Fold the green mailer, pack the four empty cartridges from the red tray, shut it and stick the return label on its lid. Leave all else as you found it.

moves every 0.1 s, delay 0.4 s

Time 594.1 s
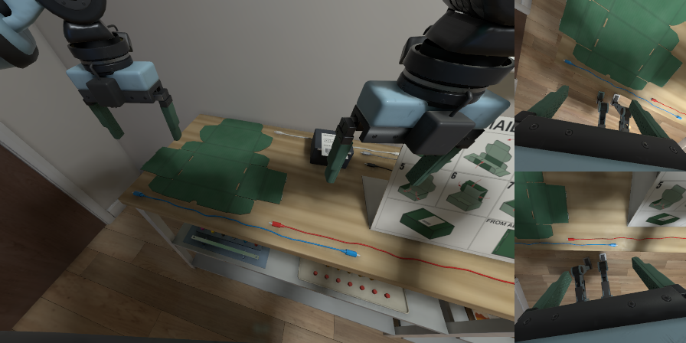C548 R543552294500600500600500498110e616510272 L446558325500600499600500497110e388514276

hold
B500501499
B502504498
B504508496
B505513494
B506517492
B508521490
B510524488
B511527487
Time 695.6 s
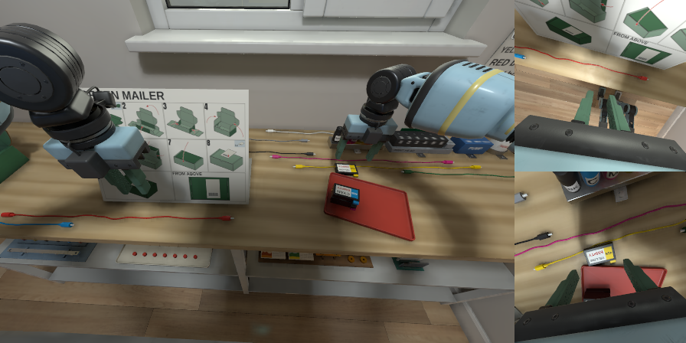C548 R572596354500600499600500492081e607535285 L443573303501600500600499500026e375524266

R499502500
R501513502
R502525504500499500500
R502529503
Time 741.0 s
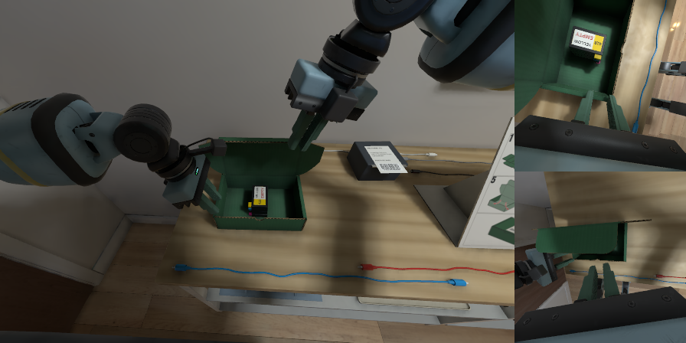C548 R522554317470595503593528525017e608521282 L477592308534594500499500400026e385538279

R530505514510472504500 L475485514500500498500e486496485
R526510514510472504500 L482486523500500496500
R519516514511473503500 L491489531500500494500
R512523513513474503500e507515495 L499492535500500493500
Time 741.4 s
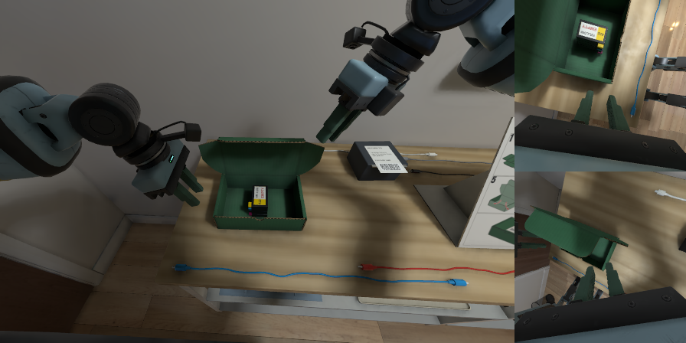C547 R537555324463593503573527563025e618528277 L465584309534594500499500400026e377535271

R504531511513474504500 L503494536500500493500
R499535511513475504500 L503494535500500494500
R497533509511479503500 L503497529500500495500
R497524507510484503500 L503496523501500495500
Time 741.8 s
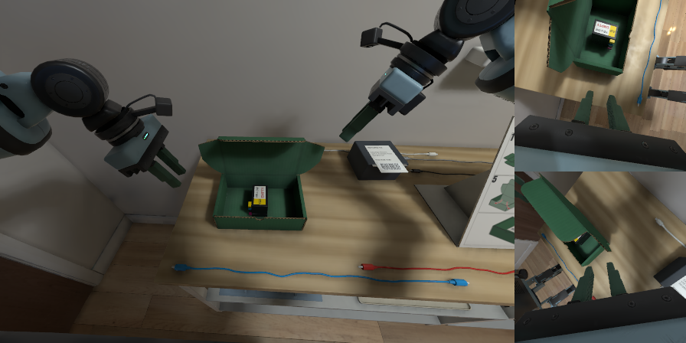C548 R547559330457590501540518590025e621535275 L458579319541591500499500400026e377535271

R498513503506491502500 L501498513
R500505500
hold
hold
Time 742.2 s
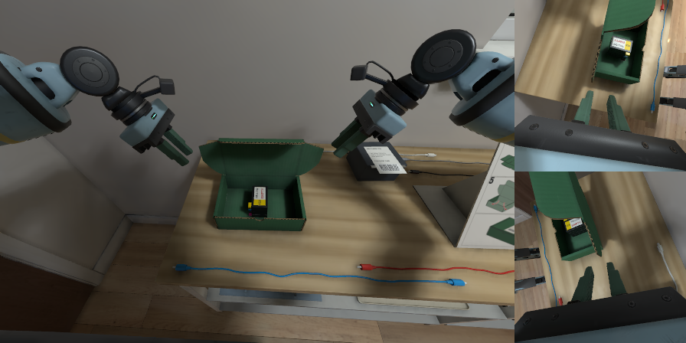C548 R546574334451587501506503600025e621544275 L459578333549587500499500400026e382538276

R478500499502501500500 L522500499502501500500
R460500499504501499481e486497513 L540500498504501500480
R468500499503501500500 L531501498503501500500e513497511
R489499499 L510500500
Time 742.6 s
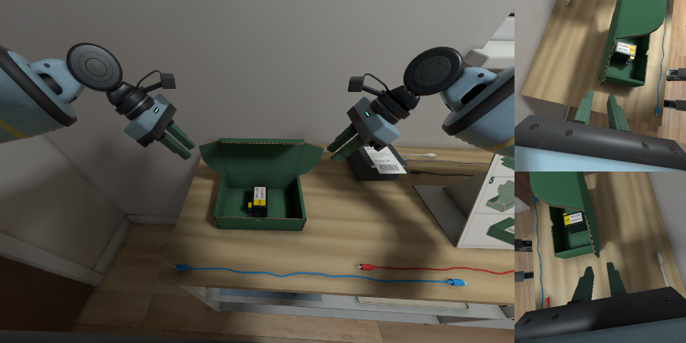C547 R546576335450586502501499600025e622545275 L460577335550586500499501400026e382538277

R499499499
hold
hold
R499500498500507500500 L501500497500492499500
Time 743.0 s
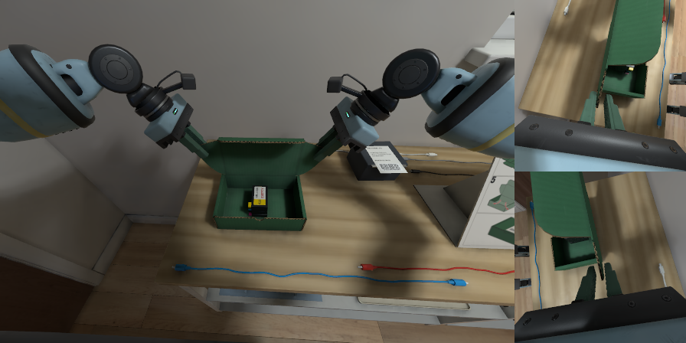C548 R535576334450587505502495600010e618544278 L471577335550587502497504400008e387537280

R499500496500516500500 L501500495500484499500
R498500494501523501500 L501500493500478499500
R497500493501526501500 L502500492500474499500
R497500492500529502500e507493493 L503501492500471498500
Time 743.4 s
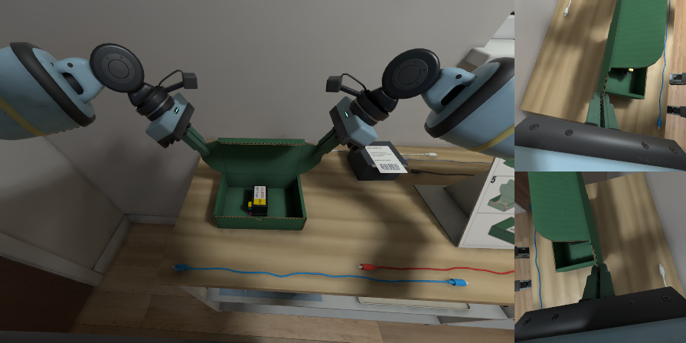C548 R535575334450586506503495600003e618544278 L471577335550586503497505400003e387536281

R496500493500530502500e504492496 L504501492500470498500
R494500493500530502500e499493501 L504501492500470498500
R494500494500531501500 L505501493500470498500
R493500495500531501500 L506501494499469498500e511489508
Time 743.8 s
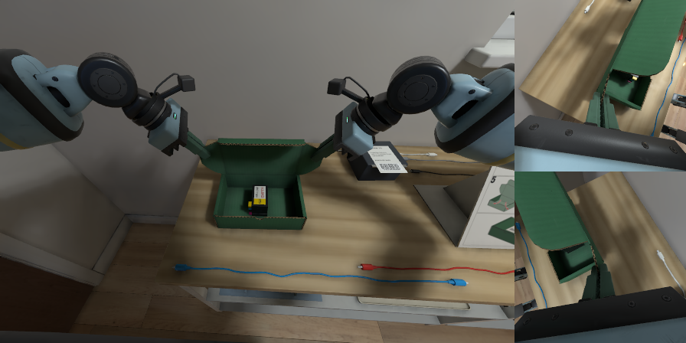C547 R534576331453586521533495594003e622543275 L471577332548586518528505404003e383535277

R493500495500531502500 L507500494499469498500e516489512
R492500496501530502500 L507500495500469498500
R492500497501530501500 L507501496500470498500
R492500498500531501500 L508501498500470498500
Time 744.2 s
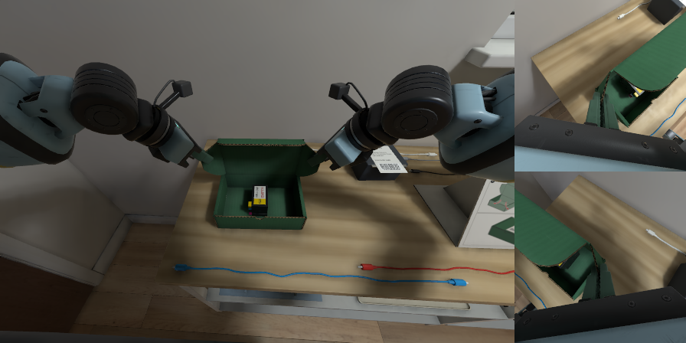C547 R532576328465585539570496571003e622540275 L473577329537585538566504425003e382532276

R492500498500531502500 L508501498499470498500
R492499499500529502500e469494518 L508500499499471498500e532491518
R493499500500525501500e470494515 L507500500500474499500
R495499500500515500500e482497509 L504500500500484500500
